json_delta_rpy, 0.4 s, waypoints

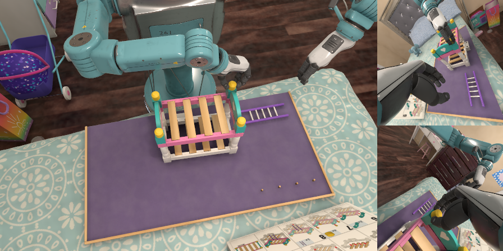R 490 124 247, 7 4 -100, -18 98 3, 16, tips 16 30 124, 24 59 125, 6 61 125. L 513 346 264, 0 0 -100, -50 86 0, 26, tips 15 -26 124, 24 -67 126, 6 -67 125. Base. Camera 916 -66 876, -45 5 -89, 18 98 -3

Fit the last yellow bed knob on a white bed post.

{"right": {"position": {"x": 0.0, "y": 0.0, "z": -2.5}, "rotation": {"roll": -0.2, "pitch": 0.1, "yaw": 0.0}, "grip": 0.01, "thumb": {"thumb_x": 0.3, "thumb_y": 6.8, "thumb_z": -1.6}, "index": {"index_x": -0.9, "index_y": -2.6, "index_z": -1.1}, "middle": {"middle_x": 0.3, "middle_y": -3.7, "middle_z": -1.3}}, "left": {"position": {"x": -0.1, "y": 0.1, "z": 0.8}, "thumb": {"thumb_x": 0.0, "thumb_y": 1.5, "thumb_z": 0.5}, "index": {"index_x": 0.0, "index_y": -2.5, "index_z": 0.5}, "middle": {"middle_x": 0.0, "middle_y": 1.5, "middle_z": -1.0}}, "base": {"forward": -0.4, "left": -0.7, "turn_left": 0.0}}
